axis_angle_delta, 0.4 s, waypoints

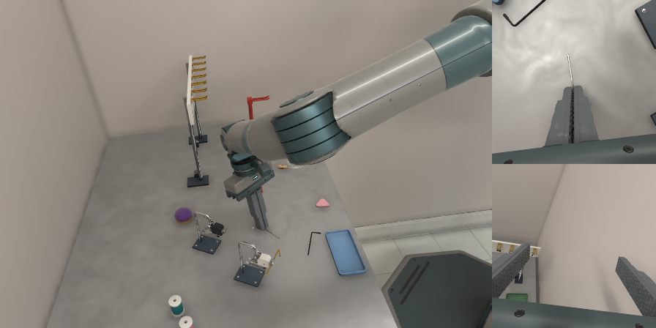R 676 49 640, 84 40 -37, 51 -82 28, 128. L 471 521 14, -22 1 -97, 5 100 0, 2. Camera -49 1059 769, 58 -56 -59, -73 -67 -8

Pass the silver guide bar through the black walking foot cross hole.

right position: 0.0 0.0 0.0; rotation: 0.70 -0.68 0.22 0.1
left position: 0.0 -0.1 2.4; rotation: 0.27 -0.12 -0.95 1.1; gripper: 0.0
